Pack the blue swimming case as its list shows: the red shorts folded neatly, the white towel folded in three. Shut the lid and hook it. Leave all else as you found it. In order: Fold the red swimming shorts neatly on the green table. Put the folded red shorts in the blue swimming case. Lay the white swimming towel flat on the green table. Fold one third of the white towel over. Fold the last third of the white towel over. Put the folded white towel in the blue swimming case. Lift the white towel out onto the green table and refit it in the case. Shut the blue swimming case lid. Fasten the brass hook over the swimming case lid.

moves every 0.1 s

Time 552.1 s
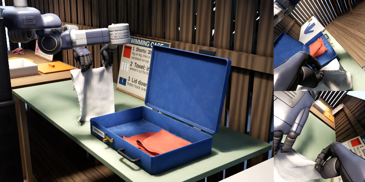C516 R455606737498600503454496589000t516543622i520558625m503557624r487553621l472555610e480549637 L424606715505600493440509579003t516457622i520439626m504440625r488446622l472444609e352565795

R479518528498501499500 L479519528499500500500e455516499
R479519529498501499500 L479519529e454517496
R479520529498501498500 L479520529e454517493
R478521528499502498500 L478522528499500499500e455516488
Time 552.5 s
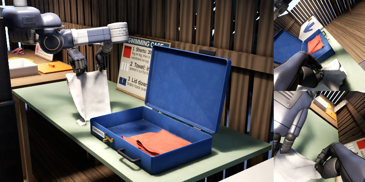C516 R446614750500600499456501590000t516542622i520558625m503557624r487553621l472555610e478549654 L415615728506600492440510579002t516457621i520439626m504440625r488446622l472444609e331572793

R478523527499502499500 L479523528
R479524527498501499500 L479523527499500499500
R480524526498501499500 L480524526
R480525525499501499500 L480526526499500499500
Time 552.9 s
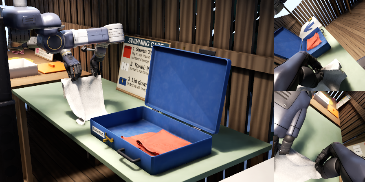C516 R437624762501600496457504590000t516542622i520558625m503557624r487553621l472555610e471553671 L406624739507599490440513579002t516457621i520438626m504440625r488446622l472444609e313580785

R481526524499502499500 L481527525e476510483
R482527523499502498500 L482527523499500499500e481508485
R483527521 L482527522e485509486
R483526520499501499500 L483527521499500499500e488509487
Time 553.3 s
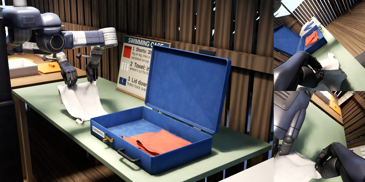C516 R429636773503600494460507591000t516542622i520558625m503557624r487553621l472555610e462560684 L398637751509599488440515579002t516457621i520438626m504440626r488446622l472444609e303584777

R485526518 L485527519499500499500
R486527516499501499500 L486526516499501499500
R488526514499501499500 L488525514499500499500
R489524513499501499500 L489525513499500499500
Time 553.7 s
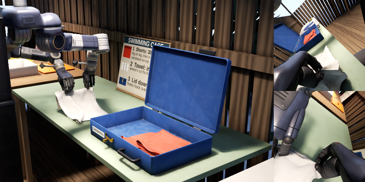C516 R422650782504600491461510592000t516542622i520558625m503557624r487553621l472555610e451569693 L391650760511598485440518578002t516456621i520438626m504440626r488446622l472444609e300589771

R490523511499501499500 L490524511499500499500
R491522509 L492522509
R493520508499501500500 L493520508499500500500e504506499
R494517506 L494517506e504505500
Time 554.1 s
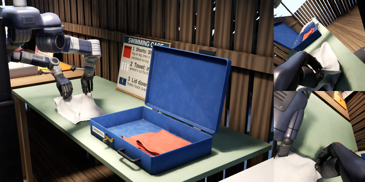C516 R418660787504599489462512592000t516542622i520558625m503557624r487553621l472555610e440577698 L387661765512598483441520578002t516456621i520438626m504440626r488446622l472444609e301593769

R496510502 L497510503500500499500e502504499
hold
hold
hold
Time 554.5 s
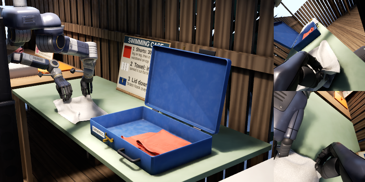C516 R417663788504599488462512592000t516542622i520558625m503557624r487553621l472555610e437579699 L386664766513598483441521578002t516456621i520438626m504440626r488446622l472444609e301594769

R500498498500500499500
hold
R499499499 L500499499
L501499498
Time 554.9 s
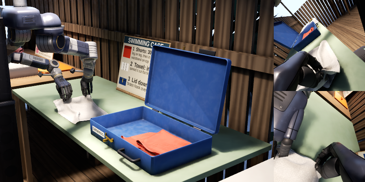C516 R417662788505599488463513592000t516542622i520558625m503557624r487553621l472555610e437578699 L386663766513598483441521578002t516456621i520438626m504440626r488446622l472444609e301594769

hold
hold
hold
hold
R498500500501500500500t502517492i500488495m501496498r500502501l500502500 L499500501501500501500t501485493i500516494m500506497r499499500l500498500
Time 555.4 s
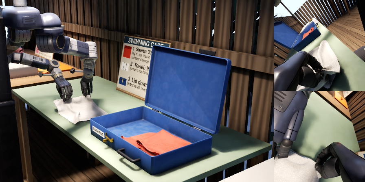C516 R417662788505599488463513592000t516542622i520558625m503557624r487553621l472555610e437578699 L387663765513598483441521578002t516456621i520438626m504440626r488446622l472444609e301594769

R497501501t500501498i501500499m501505500r500510501l498511501 L498501502t500501500i501503498m500497499r499490501l499490501
R497500501502499501500t499481502i501515501m500515501r500518501l499517501 L497501502502500501500t499520503i501489499m500487500r500482500l499483501
R498500502t499474503i500519501m500515501r500521500l500517500 L497500502502500501500t498527503i500485499m500485500r500479500l500483501
R498500501502500501500t499474503i500518501m500516501l501512499 L498500502502500502500t499528502i500484500m500486500l500489500
